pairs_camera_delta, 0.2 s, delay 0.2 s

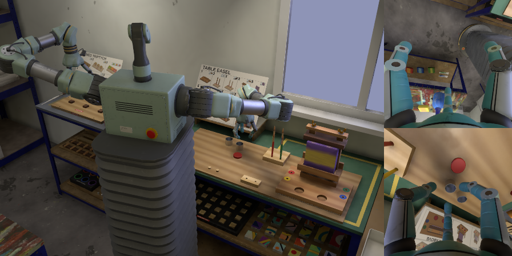R 264 31 1924, 2 81 58, -90 -23 36, 52, tips 0 -34 147, 29 17 146, -29 17 147. L -542 -215 1778, 3 87 50, 98 -11 13, 142, tips 0 82 147, 71 -41 147, -71 -41 147. Base. Camera 1131, -3 -86 -50

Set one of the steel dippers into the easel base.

R: position x=-12 y=+26 z=+64 rotation rx=-5.0 ry=-10.0 rz=-6.9 grip=+1 thumb thumb_x=+0 thumb_y=+0 thumb_z=+0 index index_x=+0 index_y=+0 index_z=+0 middle middle_x=+0 middle_y=+0 middle_z=+0 | L: position x=+0 y=+0 z=+0 | base forward=+0 left=+0 turn_left=+0.0
